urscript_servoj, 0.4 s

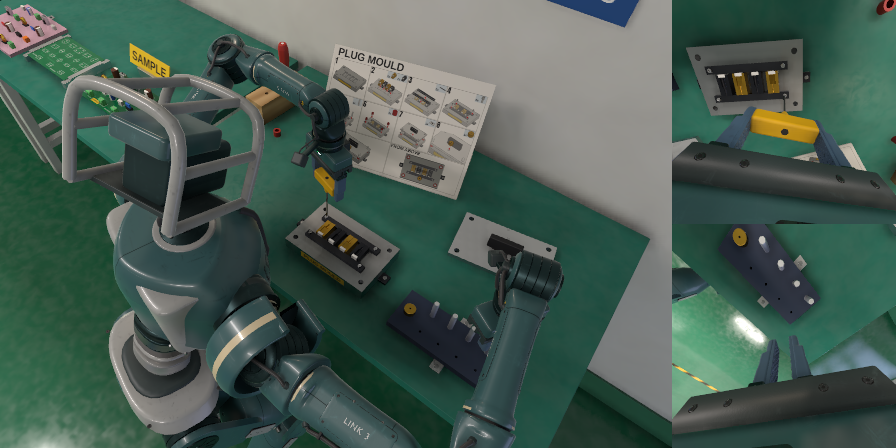R joints 130 76 -108 105 -75 109 -46, 381 -401 181, -1 0 -100, 97 -24 -1, 16. L joints 112 30 -89 111 -67 94 -99, 366 75 163, -1 -1 -100, 2 100 -1, 75. Torso joints 260. Base. Camera -48 -517 944, 37 49 -79, 82 -57 2
servoj([2.2698, 1.3198, -1.8797, 1.8253, -1.3087, 1.8942, -0.8054]) # right
rq_move(218) # right
servoj([1.9526, 0.5317, -1.5458, 1.9415, -1.1759, 1.6474, -1.7262]) # left
rq_move(80) # left
set_torso([0.260])
set_base([0.000, 0.000, 0.0000])

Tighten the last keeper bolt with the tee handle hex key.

servoj([2.2688, 1.3214, -1.8805, 1.8276, -1.3100, 1.8922, -0.8052]) # right
servoj([2.0546, 0.5423, -1.6603, 1.9526, -1.1177, 1.5595, -0.9052]) # left
rq_move(102) # left
set_torso([0.261])
